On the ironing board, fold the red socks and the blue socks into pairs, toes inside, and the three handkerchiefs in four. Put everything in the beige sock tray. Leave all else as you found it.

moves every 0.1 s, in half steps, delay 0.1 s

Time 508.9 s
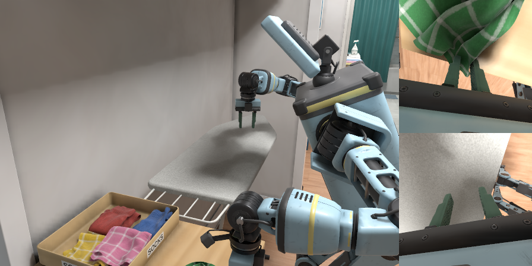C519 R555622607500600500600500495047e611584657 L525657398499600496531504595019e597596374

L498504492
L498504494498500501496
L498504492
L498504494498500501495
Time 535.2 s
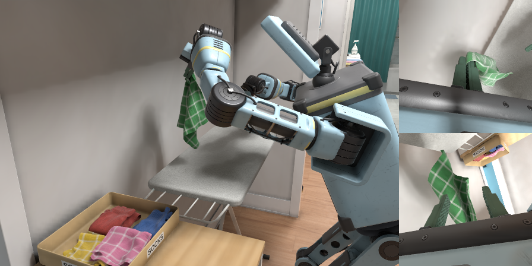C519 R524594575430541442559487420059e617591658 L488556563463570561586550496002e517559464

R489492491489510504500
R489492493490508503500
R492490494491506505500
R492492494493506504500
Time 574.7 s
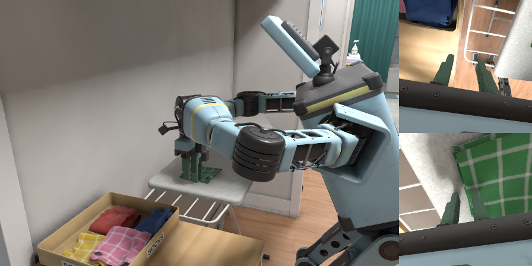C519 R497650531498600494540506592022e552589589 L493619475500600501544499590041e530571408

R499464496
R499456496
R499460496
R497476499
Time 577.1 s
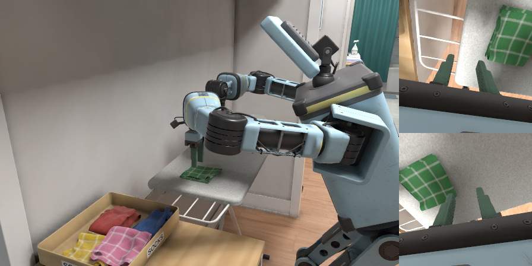C519 R519624574499600499558501582039e572573631 L499627516499600498542502591041e516570442

R557486587499518498503e575496564 L512520584498502501500e494504586
R556488583500518500500e578500559 L511524580e498510585
R554488577502518499500 L510524577499500503500
R551490568502516499500 L510522566499500503500
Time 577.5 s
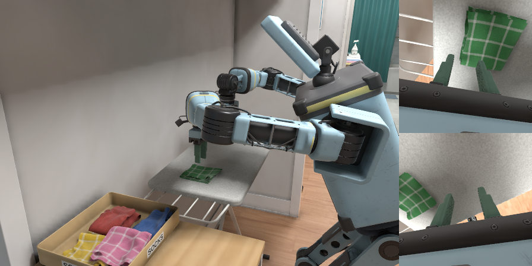C519 R530621591500600499568501574045e589572645 L501631532499600496542504590041e514571461

R547492561499514498504 L510524558
R540492552499512498500 L509524548
R533492544500512500500 L509524541498500501500
R528492535500510500500 L508524533
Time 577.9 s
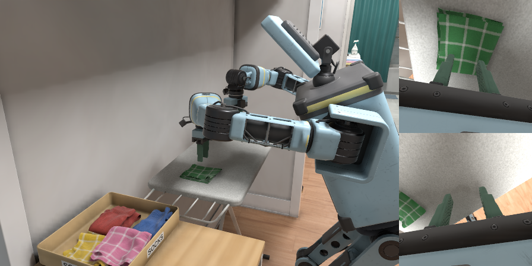C519 R542618607500600499577501564049e603573653 L504637548498600495542506590041e516575475

R524492528502508499504 L507522527
R521494521502508499500 L506524519
R518494517500508500500 L505528515
R516496516500506500500 L504528513499500503500e505508517
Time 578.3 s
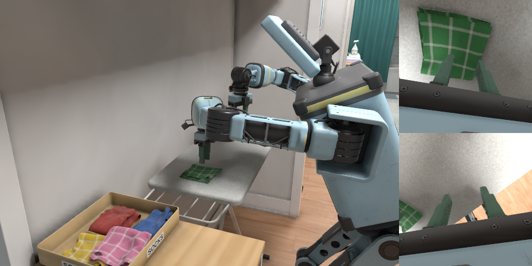C519 R547617613499600500581500559053e611574656 L505642554498600494542507590041e517578482

R512496513500504500500 L504526511e505506515
R506498506e509494503 L502514506
R501500502499500498503
hold
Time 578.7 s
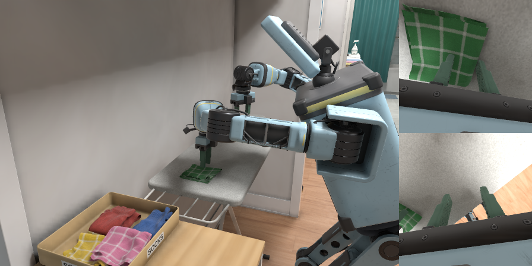C519 R550616616499600500583501556053e615574657 L506647557497600493542508590041e518580485

hold
hold
hold
L501508504
L504520511
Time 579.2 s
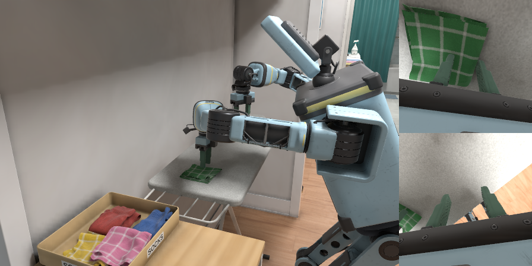C519 R550616616500600499583500556056e615573657 L506647556497600493542508590041e518580485

L506522513
L504512507
L501506502
L499506498
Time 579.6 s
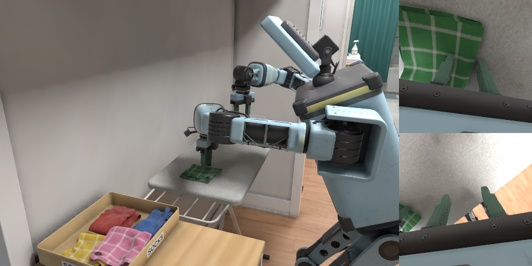C519 R550616616500600499583500556056e615573657 L507651558497600493542508590041e519583487

L499506498
L500506500
L500506500
L500506500
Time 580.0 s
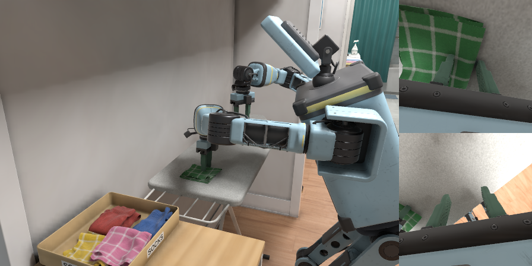C519 R550616616500600499583500556056e615573657 L507652558497600493542508590041e519583487

L500506500
R500500500
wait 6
L499504498500500500495
hold
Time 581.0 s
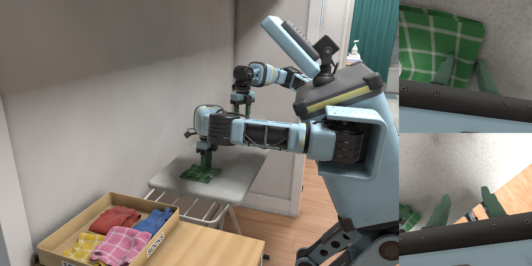C519 R550616616500600499583500556056e615573657 L507652558497600494542507590041e519584486

L497504497498500501490
L496504493
L495504491498500501494
L495504491
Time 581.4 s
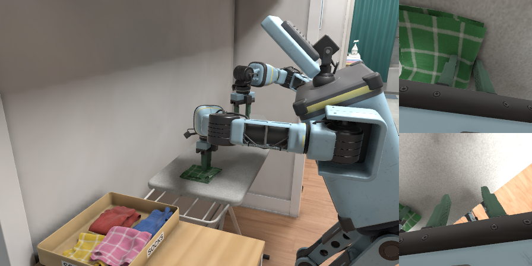C519 R550616616500600499583500556056e615573657 L507652558497600494542507590026e518584486

L496504493498500501495
L495504491
L496504495498500501495
L496504495
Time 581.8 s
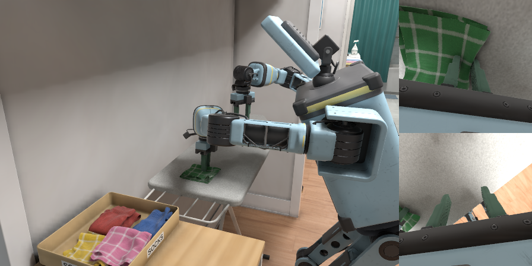C519 R550616616500600499583500556056e615573657 L506652556497600493542508590016e518584485

L498504494498500501494
L496504493496500501500
L496504495496500501496
L498504494
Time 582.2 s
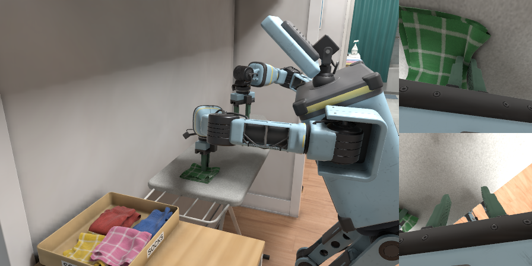C519 R550616616500600499583500556056e615573657 L506652556496600491543510590010e518583485

L496504493498500501495
L496504493498500501495
L496504493
hold
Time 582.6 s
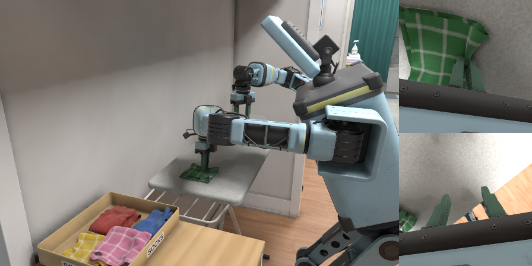C519 R550616616500600499583500556056e615573657 L505652555496599490543511590008e518583485

hold
hold
L499506498
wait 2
L499494496498500501500
L496488493496500501500
L496486493496498501500
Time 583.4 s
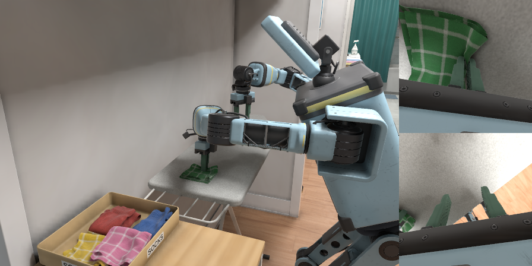C519 R550616616500600499583500556056e615573657 L505652554495599490543511590004e518583485

L498482492497498503500
L498478492497500503500
L496476493496500501490
L496476493494500502500
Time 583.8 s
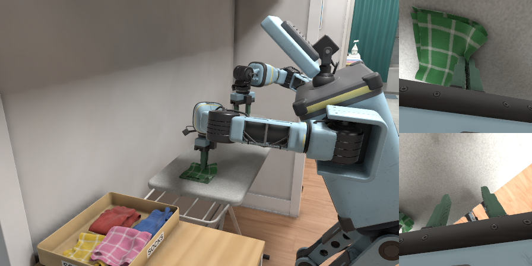C519 R550616616500600499583500556056e615573657 L504649553494599487542514590004e518580484

L495474491494500502500
L494470489494500502500
L494466487495500504500
L495462485495500504500
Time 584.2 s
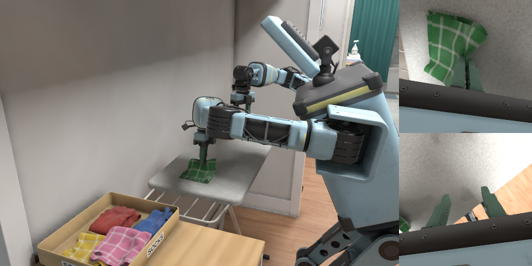C519 R550616616500600499583500556056e615573657 L503642551492598483542519589004e518577484

L493458483494500502500e503466495
L492454482492500502500e503468497
L491452480492498502500e503472495
L490454476492498502500
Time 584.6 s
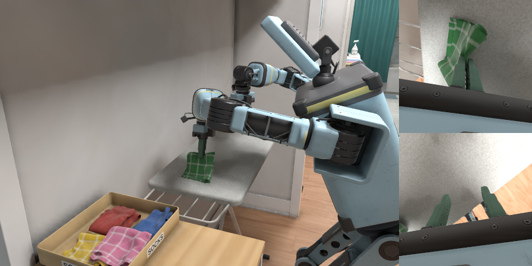C519 R550616616500600499583500556056e615573657 L502633547490597479541524588004e518571483

L487454473491500505500
L486458469493500504500
L485464467494500502500
L479466460
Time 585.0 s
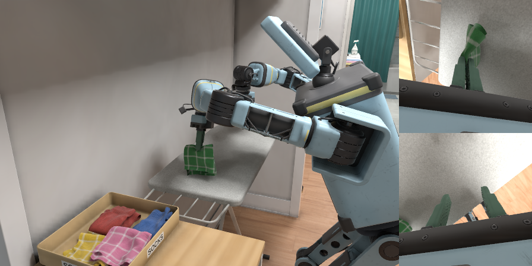C519 R550616616500600499583500556056e615573657 L499623541487596473540530587004e519565480

L475468455498498501500
L473468448
L470470445e497482451
L466474439e498484446
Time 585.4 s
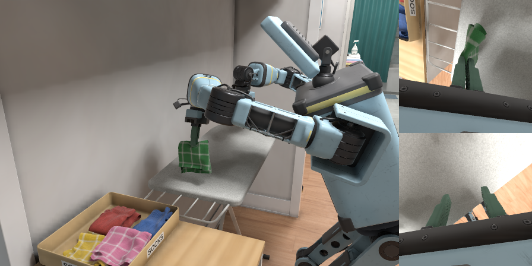C519 R550616616500600499583500556056e615573657 L494615531487595472539531587004e518562472

L465476436500498500500e499486444
L464480434e499490446
L462480434
L463484436
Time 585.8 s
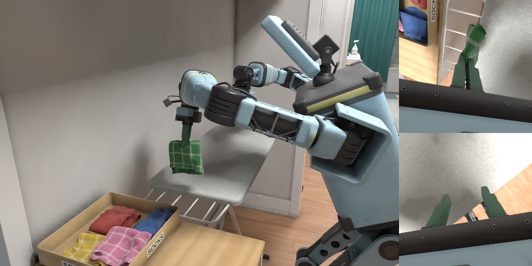C519 R550616616500600499583500556056e615573657 L486610517488595472538531587004e517559460

L466490439
L467492441498498501500
L467494443
L468494445498500501500e507494464
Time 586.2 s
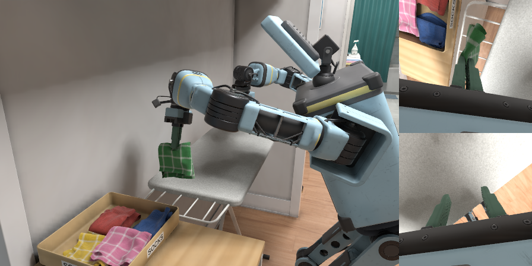C519 R550616616500600499583500556056e615573657 L478607504488595471538531587004e517559449

L470496446
L471494448499500503500
L472496450
L473496454498498501500
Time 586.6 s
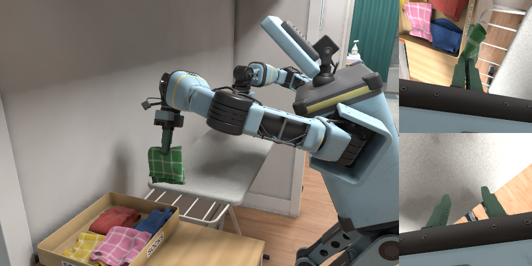C519 R550616616500600499583500556056e615573657 L472606492487595471538532587004e519559442

L474498458
L477498461
L480498462498500501500
L481498466
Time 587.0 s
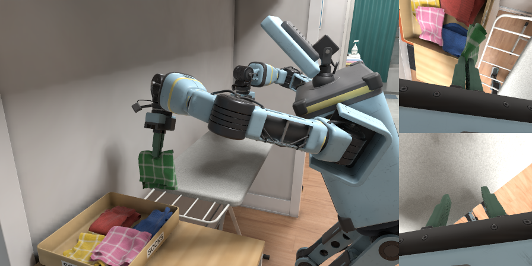C519 R550616616500600499583500556056e615573657 L466605482487595470537533587004e519560437

L482500470
L483498472499500503500e505496488
L483498474e504492492
L486498477e502498493
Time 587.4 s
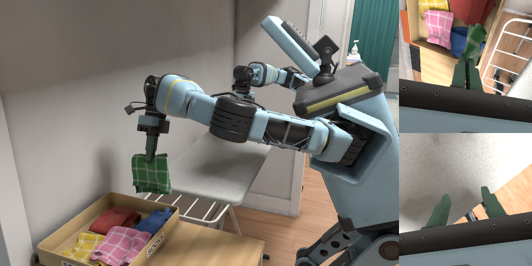C519 R550616616500600499583500556056e615573657 L462605475487594469537534587004e520560434

L487502479
L488498481
L490500482
L490500482498498501500
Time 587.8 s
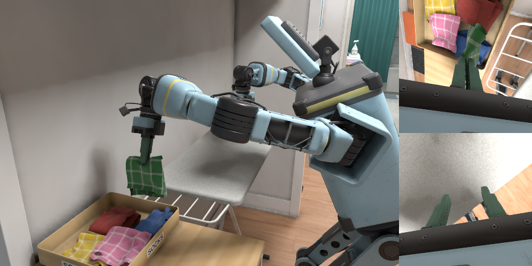C519 R550616616500600499583500556056e615573657 L459605470486594469537534587004e520560433

L491500484
L495500491
hold
hold
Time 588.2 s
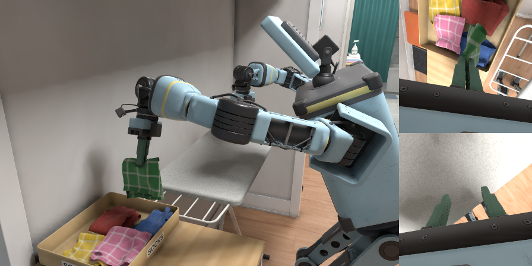C519 R550616616500600499583500556056e615573657 L457605467487594468536535587004e521560432

hold
hold
hold
hold
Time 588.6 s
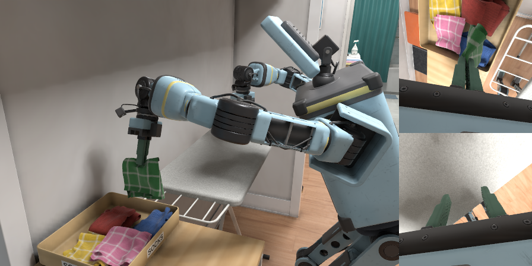C519 R550616616500600499583500556056e615573657 L457605467486594468536535587004e521560432

hold
hold
hold
L499500498
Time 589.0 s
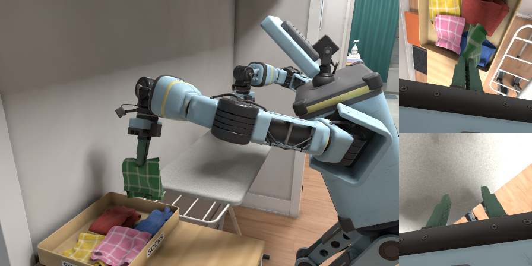C519 R550616616500600499583500556056e615573657 L457605467486594468536535587004e521560432

L497500497
L496502495
L497502490
L495502485
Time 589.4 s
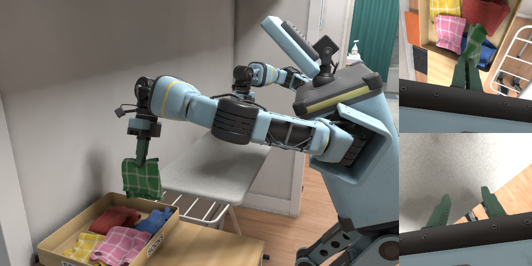C519 R550616616500600499583500556056e615573657 L457605466486594468536535587004e521561432

L491504480
L490506474
L486506469498500501500
L484508463
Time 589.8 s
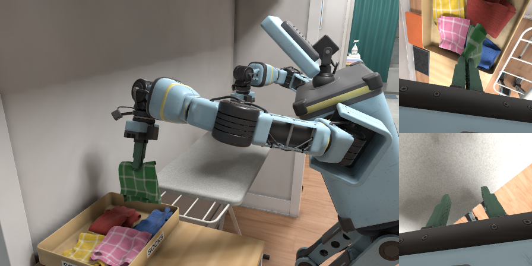C519 R550616616500600499583500556056e615573657 L455606462487594468536535587004e521562430

L482508457498500501500
L480508452496502501500e506500486
L480510450
L477510448
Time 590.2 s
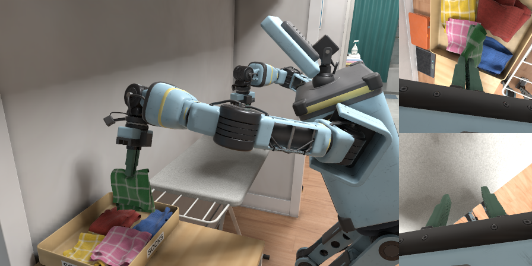C519 R550616616500600499583500556056e615573657 L452608454486593467536536586004e522563427

L477510448498500501500
L477510447497500503500
L479510448497500503500
L480510452
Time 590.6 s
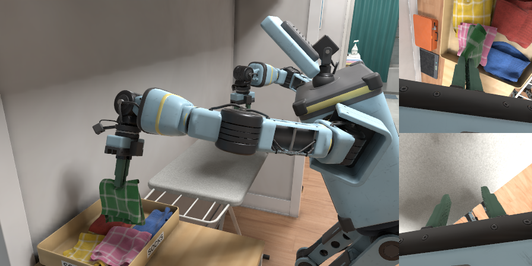C519 R550616616500600499583500556056e615573657 L446610441485593465536538585004e522565424

L482508457498500501500
L483508461
L485506467498500501500
L489506472498500501500
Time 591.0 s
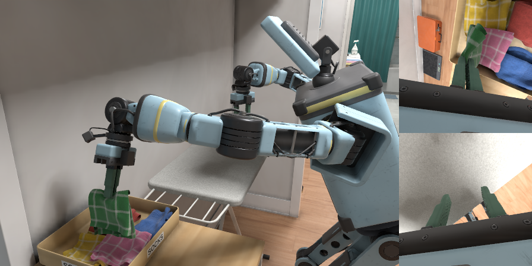C519 R550616616500600499583500556056e615573657 L442612431485592464536539585004e522567423

L491504480e499498503
L493502483498500501500e503496501
L494500489
L498502492
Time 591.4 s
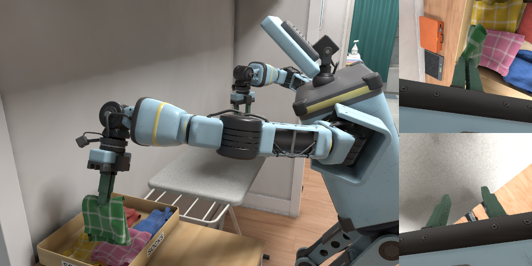C519 R550616616500600499583500556056e615573657 L440613426485592463536540584004e522567423

hold
hold
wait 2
L501504502498500501500
L502510506
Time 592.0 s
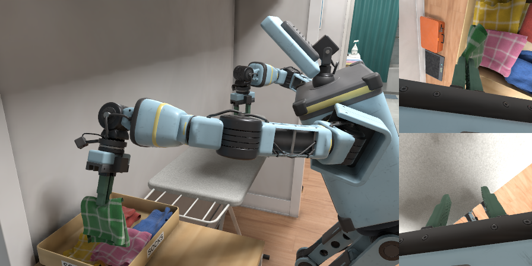C519 R550616616500600499583500556056e615573657 L440613425484592463536540584004e522567423

L502512508496500501500
L502512508497500503500
L505512509497500503500
L505514509496498501500
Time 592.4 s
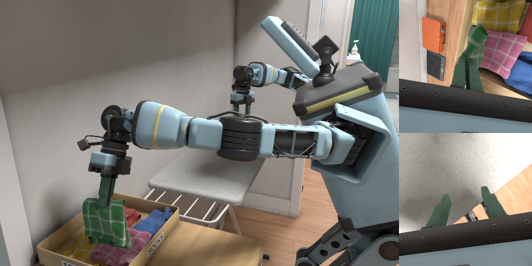C519 R550616616500600499583500556056e615573657 L440616427483590461536543583004e522568422

L504516513494500502500
L505518515494500502500
L507518515496500501500
L507520517496500501500
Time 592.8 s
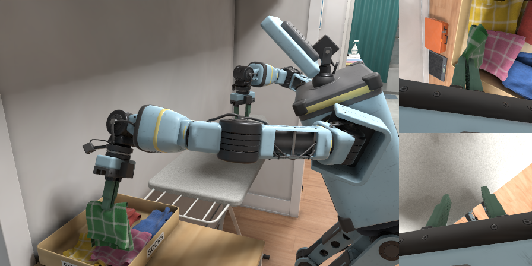C519 R550616616500600499583500556056e615573657 L441619429482589458535546582004e522569422

L508522518
L509524522499500503500
L510524524499500503500
L510524524496500501500
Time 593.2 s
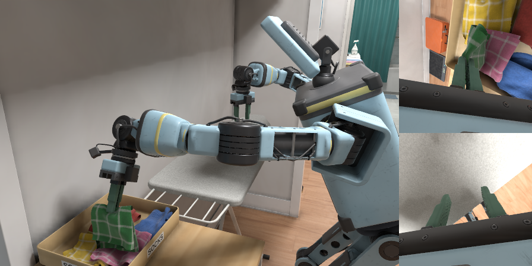C519 R550616616500600499583500556056e615573657 L443623433481588456534548581004e522571422

L508526527
L510528526498500501500e495500510
L510528526e498502507
L510526526
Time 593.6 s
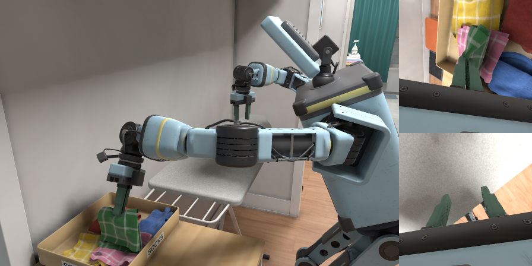C519 R550616616500600499583500556056e615573657 L445630439480586454534550580004e521572424

L510526526498500501500
L510526526
L510524524
L511522522
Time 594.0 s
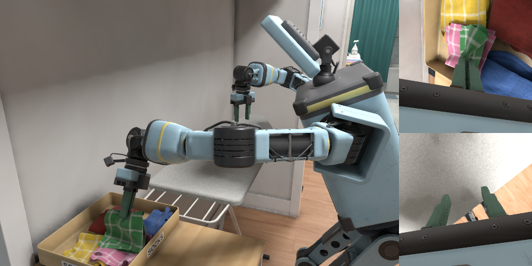C519 R550616616500600499583500556056e615573657 L448636445480586453533551579004e520574426

L511520522
L509518522
L507516521
L508516518
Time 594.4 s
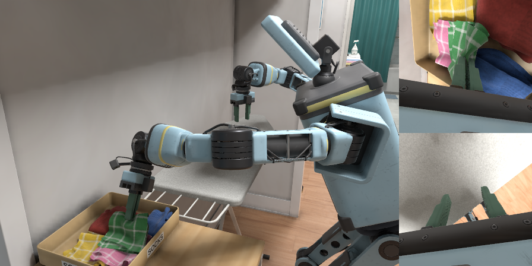C519 R550616616500600499583500556056e615573657 L450640450480586453533551579004e519576427

L507514517
L507512515
L504510513
L504510511
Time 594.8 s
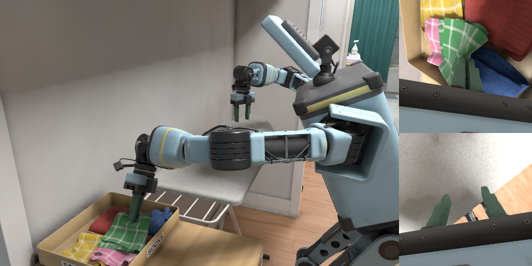C519 R550616616500600499583500556056e615573657 L452643454480586453533551579004e518577429

L506508511
L505508509
L502504506
hold
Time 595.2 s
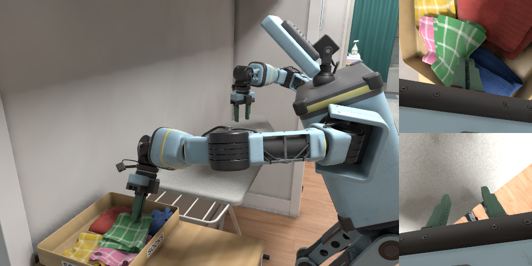C519 R550616616500600499583500556056e615573657 L453645456480586453533551579004e518578430

hold
hold
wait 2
L500500500498500501510
L503498501498500501518
